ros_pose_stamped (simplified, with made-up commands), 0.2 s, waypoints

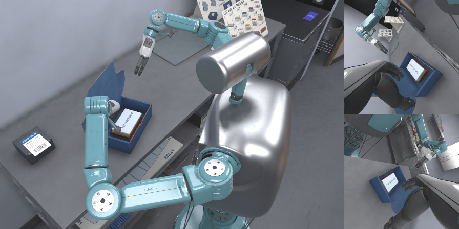R 516 -301 232, 34 1 -94, -12 99 -3, 96, tips 15 -12 123, 21 105 124, 4 105 126. L 501 68 231, 34 2 -94, 3 100 3, 64, tips 15 -7 125, 21 -86 125, 5 -86 125. Base. Camera 53 670 1040, 21 -65 -73, -95 -32 2
right_pose: {position: {x: 0.5165, y: -0.3007, z: 0.2320}, orientation: {x: -0.064, y: 0.983, z: -0.004, w: 0.173}}
right_gripper: {position: 0.0960}
right_thumb: {thumb_x: 0.0149, thumb_y: -0.0116, thumb_z: 0.1230}
right_index: {index_x: 0.0213, index_y: 0.1048, index_z: 0.1241}
right_middle: {middle_x: 0.0039, middle_y: 0.1051, middle_z: 0.1256}
left_pose: {position: {x: 0.5011, y: 0.0678, z: 0.2311}, orientation: {x: 0.020, y: 0.984, z: 0.011, w: 0.174}}
left_gripper: {position: 0.0641}
left_thumb: {thumb_x: 0.0146, thumb_y: -0.0074, thumb_z: 0.1247}
left_index: {index_x: 0.0208, index_y: -0.0865, index_z: 0.1251}
left_middle: {middle_x: 0.0045, middle_y: -0.0865, middle_z: 0.1253}
base: {forward: 0.0000, left: 0.0000, turn_left: 0.000}

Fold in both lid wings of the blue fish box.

right_pose: {position: {x: 0.5165, y: -0.3016, z: 0.2317}, orientation: {x: -0.064, y: 0.983, z: -0.003, w: 0.173}}
right_middle: {middle_x: 0.0040, middle_y: 0.1053, middle_z: 0.1255}
left_pose: {position: {x: 0.5009, y: 0.0670, z: 0.2312}, orientation: {x: 0.020, y: 0.984, z: 0.011, w: 0.175}}
left_thumb: {thumb_x: 0.0147, thumb_y: -0.0073, thumb_z: 0.1247}
left_index: {index_x: 0.0207, index_y: -0.0867, index_z: 0.1251}
left_middle: {middle_x: 0.0046, middle_y: -0.0867, middle_z: 0.1253}
base: {forward: 0.0050, left: 0.0377, turn_left: -0.033}
